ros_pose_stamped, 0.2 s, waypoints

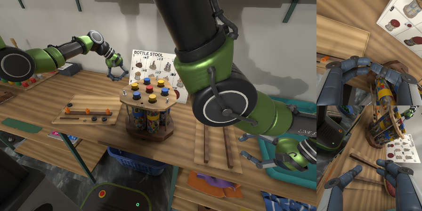R 232 -566 178, 41 74 -54, 63 19 75, 32, tips 0 -25 145, 12 24 147, -12 24 147. L 543 59 177, 3 -5 -100, 42 -91 6, 1, tips 0 11 129, 12 -7 131, -12 -8 131. Base. Camera -124 -343 604, 74 18 -64, 24 -97 0
right_pose: {position: {x: 0.2316, y: -0.5658, z: 0.1777}, orientation: {x: 0.415, y: 0.772, z: 0.482, w: 0.006}}
right_gripper: {position: 0.0318}
right_thumb: {thumb_x: 0.0000, thumb_y: -0.0249, thumb_z: 0.1454}
right_index: {index_x: 0.0115, index_y: 0.0243, index_z: 0.1468}
right_middle: {middle_x: -0.0115, middle_y: 0.0237, middle_z: 0.1470}
left_pose: {position: {x: 0.5429, y: 0.0593, z: 0.1775}, orientation: {x: 0.977, y: 0.213, z: 0.007, w: 0.029}}
left_gripper: {position: 0.0009}
left_thumb: {thumb_x: 0.0000, thumb_y: 0.0107, thumb_z: 0.1295}
left_index: {index_x: 0.0115, index_y: -0.0066, index_z: 0.1306}
left_middle: {middle_x: -0.0115, middle_y: -0.0081, middle_z: 0.1313}
base: {forward: 0.0000, left: 0.0000, turn_left: 0.000}

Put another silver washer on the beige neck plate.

right_pose: {position: {x: 0.2314, y: -0.5657, z: 0.1778}, orientation: {x: 0.415, y: 0.772, z: 0.482, w: 0.006}}
right_gripper: {position: 0.0314}
right_thumb: {thumb_x: 0.0000, thumb_y: -0.0245, thumb_z: 0.1456}
right_index: {index_x: 0.0115, index_y: 0.0245, index_z: 0.1467}
right_middle: {middle_x: -0.0115, middle_y: 0.0236, middle_z: 0.1470}
left_pose: {position: {x: 0.5392, y: 0.0278, z: 0.2328}, orientation: {x: 0.981, y: 0.191, z: 0.005, w: 0.033}}
left_gripper: {position: 0.0000}
left_thumb: {thumb_x: 0.0000, thumb_y: 0.0065, thumb_z: 0.1268}
left_index: {index_x: 0.0115, index_y: -0.0044, index_z: 0.1296}
left_middle: {middle_x: -0.0115, middle_y: -0.0037, middle_z: 0.1292}
